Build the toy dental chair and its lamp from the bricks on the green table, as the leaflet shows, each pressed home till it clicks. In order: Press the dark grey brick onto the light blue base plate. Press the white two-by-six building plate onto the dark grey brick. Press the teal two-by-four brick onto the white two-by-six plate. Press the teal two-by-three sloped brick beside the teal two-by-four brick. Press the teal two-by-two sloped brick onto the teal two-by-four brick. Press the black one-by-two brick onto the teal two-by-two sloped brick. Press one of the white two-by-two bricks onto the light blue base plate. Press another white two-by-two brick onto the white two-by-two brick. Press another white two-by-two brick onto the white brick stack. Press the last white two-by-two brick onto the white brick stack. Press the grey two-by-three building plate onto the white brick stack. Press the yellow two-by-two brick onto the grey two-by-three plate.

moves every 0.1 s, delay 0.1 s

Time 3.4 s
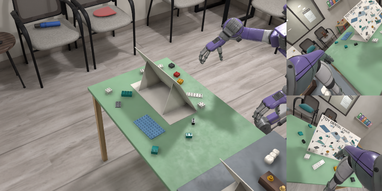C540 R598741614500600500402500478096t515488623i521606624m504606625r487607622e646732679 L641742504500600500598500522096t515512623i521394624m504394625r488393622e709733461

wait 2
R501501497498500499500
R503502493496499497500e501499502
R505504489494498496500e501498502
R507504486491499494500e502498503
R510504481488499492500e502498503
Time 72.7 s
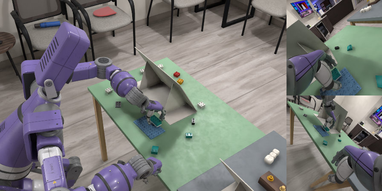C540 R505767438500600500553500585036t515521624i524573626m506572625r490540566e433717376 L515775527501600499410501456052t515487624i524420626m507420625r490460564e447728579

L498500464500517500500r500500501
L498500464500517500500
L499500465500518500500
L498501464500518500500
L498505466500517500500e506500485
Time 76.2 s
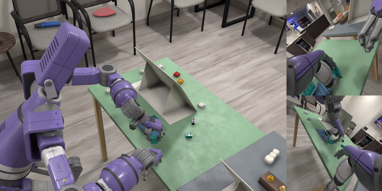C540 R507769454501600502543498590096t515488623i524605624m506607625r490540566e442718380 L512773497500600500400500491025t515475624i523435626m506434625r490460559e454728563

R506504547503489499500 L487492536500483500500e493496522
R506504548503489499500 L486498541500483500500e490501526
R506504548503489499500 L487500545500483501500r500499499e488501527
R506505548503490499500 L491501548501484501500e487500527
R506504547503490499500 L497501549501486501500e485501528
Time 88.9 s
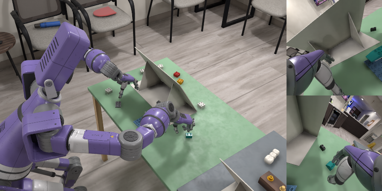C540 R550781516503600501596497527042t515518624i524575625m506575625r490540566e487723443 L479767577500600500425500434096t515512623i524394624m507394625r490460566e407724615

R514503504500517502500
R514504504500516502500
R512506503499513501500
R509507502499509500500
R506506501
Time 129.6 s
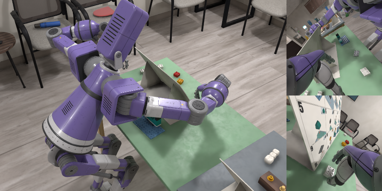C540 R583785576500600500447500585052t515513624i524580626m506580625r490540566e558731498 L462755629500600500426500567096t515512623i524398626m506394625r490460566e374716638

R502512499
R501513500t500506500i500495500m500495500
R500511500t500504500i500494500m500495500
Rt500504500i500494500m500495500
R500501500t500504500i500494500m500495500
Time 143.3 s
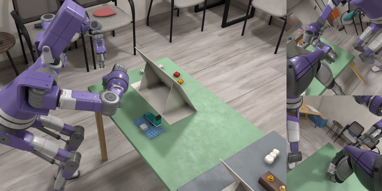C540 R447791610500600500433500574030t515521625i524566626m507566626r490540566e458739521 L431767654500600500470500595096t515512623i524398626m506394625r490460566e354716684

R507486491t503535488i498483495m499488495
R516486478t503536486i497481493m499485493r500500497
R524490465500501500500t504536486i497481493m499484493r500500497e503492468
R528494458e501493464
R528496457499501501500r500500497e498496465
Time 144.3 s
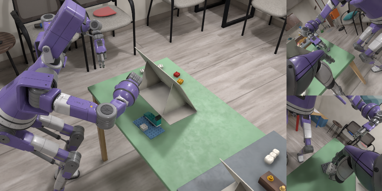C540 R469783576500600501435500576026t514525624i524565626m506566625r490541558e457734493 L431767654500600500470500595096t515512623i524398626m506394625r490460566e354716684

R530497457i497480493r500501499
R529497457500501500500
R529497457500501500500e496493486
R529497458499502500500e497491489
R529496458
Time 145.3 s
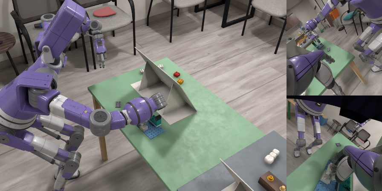C540 R498780533500600500439499579025t514525624i525564626m506566625r490542556e453730481 L431767654500600500470500595096t515512623i524398626m506394625r490460566e354716684

R502503499500501500500
R500503500
R500502500
R500501500499500499500
R500501500
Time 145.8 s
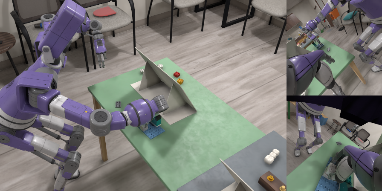C540 R499782532500600500439499580025t515525624i525565626m506566625r490543556e453731482 L431767654500600500470500595096t515512623i524398626m506394625r490460566e354716684

R500501500500500500500
hold
Ri496479492m499485494
hold
hold
R500500500500502501500
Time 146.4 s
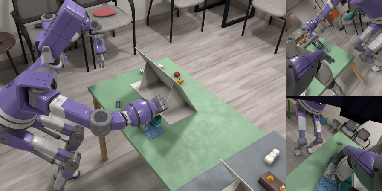C540 R499782532500600500439500580026t515525624i525565626m506566625r490543556e453731482 L431767654500600500470500595096t515512623i524398626m506394625r490460566e354716684

R501501501499505502500
R501502500
R500502500
R500503500
R500503500
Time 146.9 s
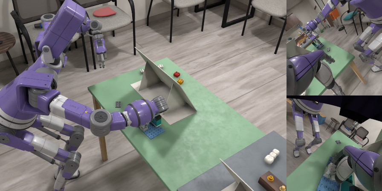C540 R500783532498600499443500582026t515525624i525565626m506566625r490543556e453731482 L431767654500600500470500595096t515512623i524398626m506394625r490460566e354716684

R500504500
R500505500
R500507500
R500510499
R500511499
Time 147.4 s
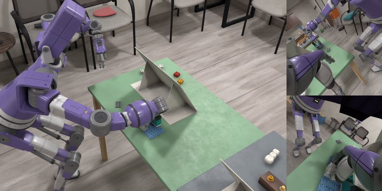C540 R500784532499600499443500582025t515525624i525564626m506566625r490543556e453732482 L431767654500600500470500595096t515512623i524398626m506394625r490460566e354716684

R500509499
R500510499
R500509499
R500505499t504535486i496481493m499484493e500498499
R500501500
R500501500
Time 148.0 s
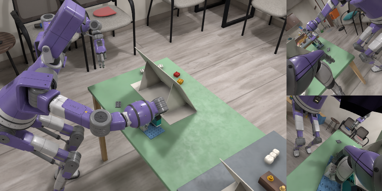C540 R499784532498600499443500582025t514525624i524564626m506565625r490543556e453732482 L431767654500600500470500595096t515512623i524398626m506394625r490460566e354716684

hold
R500501500
hold
Rt503527491i499485495m500488495 L502501500t500497501i500501500m500504500
R500500500t501509498i500495499m500496499 L509502502500499500500t500492502i500506500m500509501
Rt500499500i500501500m500501500 L519503504500498500500t500488501i500508499m500513500
Rt500499500i499502500 L532504506500497500500t500488501i500506499m500512500
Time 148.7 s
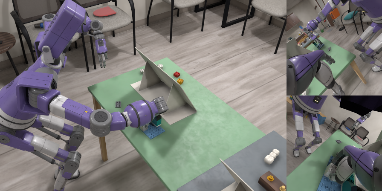C540 R499784532498600499443500582027t514523624i524565626m505566625r490543556e453731482 L434768654500600500469500595090t515507625i523404627m506400625r490460566e356716684

Rt500499500i499502500m500502500 L542506508500495500500t500490500i500508499m500512500
R501499500t500499500i500502500m500502500 L546508509500492500500t500490500i500511500m500512500
R500497500t500496500i500506500m500506500r500499501 L549508510500490499500t500490500i500511500m500512500
R500491499t501497500r500499505 L549507510501488499500t500491500i500511500m500511500
R499484496500501500500t501500500m501503500r500497506 L547507510501486500500t500491500i500505500m500505500
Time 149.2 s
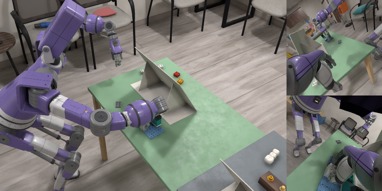C540 R499783532498600499443500582036t514520624i523570626m505571625r490543557e453731482 L458772659500600499457500590056t515490625i523419626m506420625r490460566e376717688

R497482490500507500500i501501500m501500500r500498507 L547507509500483499500t500498500i500501500m500501500
R495484483501514500500r500499505 L546507509500482499500t500496499i500504499m500504499r500500499
R493487478501516500500 L542505508501482499500t500499500i500502500m500501500r499500500
R493490475500517500500r500500502 L538505508501482499500t500496500i500502500m500502500r499500500e524501496
R493493475500517500500t500501500 L536505508501482499500t501488498i500505499m500505499r500500498e522500495
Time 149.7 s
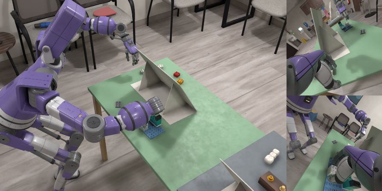C540 R497775524499600500461500592037t515521624i524573626m506572625r490540565e448728471 L482775663499600499430500572043t515483625i523425625m506425625r490460566e394720686

R493493475501516500500 L534504507501482499500t500499500i501500500m500499500r501500500e519499495
R493493475501517500500 L531505506501482499500i500499500
R493493475500517500500e476492475 L529504506500482499500m500497501
R493493474500517500500 L529504506500482499500
R493493474500517500500 L528504506501482499500
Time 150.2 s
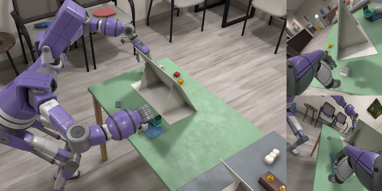C540 R493771510499600500493500600036t515521624i524573626m506572625r490540566e435726455 L500778667500600499411500545041t515481625i524425625m506425625r490460566e406720683

R493494475500516500500 L526504506501482500500
R493494476500515499500 L526504506500482500500
R494495480500513500500 L525504506500482499500
R496496485500510500500 L524503505501481499500
R498498492 L523503505501482500500
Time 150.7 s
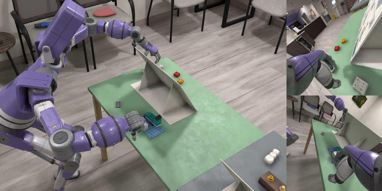C540 R490768497500600500521500598036t515521624i524573626m506572625r490540566e421723445 L514780670500600499401500512042t515482625i523425625m506425625r490460566e417721678

R499500498500501500500 L523503505501482500500
L522504505501482499500
L521505505501483499500e520498485
L516507504500487500500
L511507502500493500500
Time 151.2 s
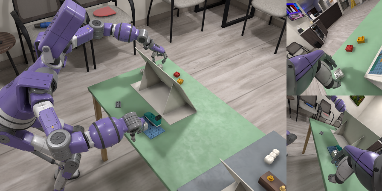C540 R489767496500600500523500597036t515521624i524573626m506572625r490540566e419723444 L526782672500600500402500480042t515482625i523425625m506425625r490460566e428721671

L505507502501497500500
hold
L500501500
hold
hold
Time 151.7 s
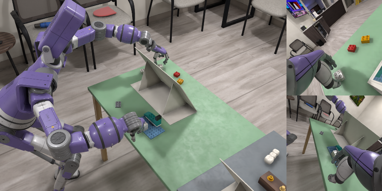C540 R489767496500600500523500597036t515521624i524573626m506572625r490540566e419723444 L528785673500600500403500476042t515482625i523425625m506425625r490460566e431722668

hold
L500507501
L500513502
L500514501
L499510500
hold
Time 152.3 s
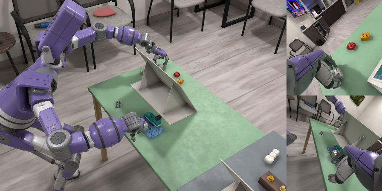C540 R489767496500600500523500597036t515521624i524573626m506572625r490540566e419723444 L528789673500600500403500476042t515482625i523425625m506425625r490460566e432724667

L500502500
hold
hold
Lt500496500i500502501m500503500
L500501500t500493500i500504501m500505500
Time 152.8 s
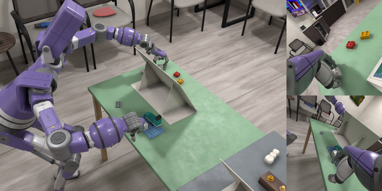C540 R489767496500600500523500597036t515521624i524573626m506572625r490540566e419723444 L528790673500600500403500476042t515482625i523425625m506425625r490460566e432724667

Li500505500m500505500
Lt500495500i500507500m500505500
Lt500495500i500507500m500505500
Lt500500499i500503500m500506500
Lt501487497i499506498m500505498r500500499
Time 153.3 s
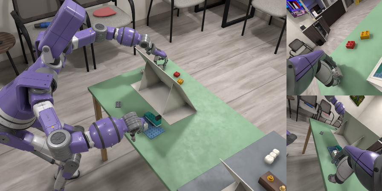C540 R489767496500600500523500597036t515521624i524573626m506572625r490540566e419723444 L528791673500600500403500476029t515476625i524432626m506432626r490460566e432724667

Lt502474491i499511496m500510495r500500497
Lt504464486i498515494m499514493
L500498500t504466487i498516495r500500497
L500489500i498517495m499516494r500500497
L500477500500501500500
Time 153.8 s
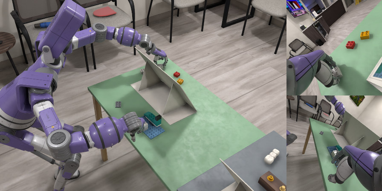C540 R489767496500600500523500597036t515521624i524573626m506572625r490540566e419723444 L528790673500600500403500476026t515473624i523432625m506432625r490460562e432724667

L500463500500504500500r500500497
L500452500500506500500e494481505
L500448500500506500500r500499497e497478503
L500447500499507500500e498480501
L500447500499507500500e501480498
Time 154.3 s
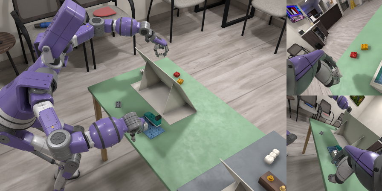C540 R489767496500600500523500597036t515521624i524573626m506572625r490540566e419723444 L528766673500600500401500484026t515473624i524433625m506433625r490459558e430716669

L500446500500507500500r499499499
L500447500500507500500
R500501500 L500447500500507501500
L499447498500507501500r500499499
L497448494500507500500
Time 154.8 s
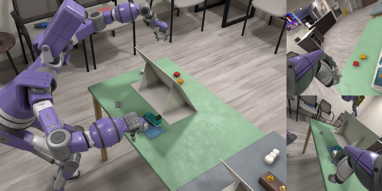C540 R489767496500600500523500597036t515521624i524573626m506572625r490540566e419722444 L528736673500600500400500498026t515473624i524433625m506433625r490458557e432705667

L496455485501506500500
L496461472501507500500
L494477459500507500500e494487500
L491493451500507500500
L489500449500507501500
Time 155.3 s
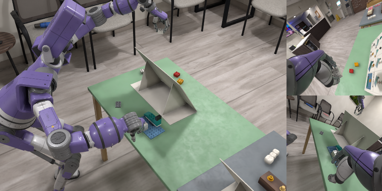C540 R489768496500600500523500597036t515521624i524573626m506572625r490540566e419722444 L525717658500600501401500511026t515473624i524433625m506433625r490457556e433695662

L490500448499507500500
L490500448499506500500
L490501447499507501500e501495496
L490501447499507501500
L489500447500507500500
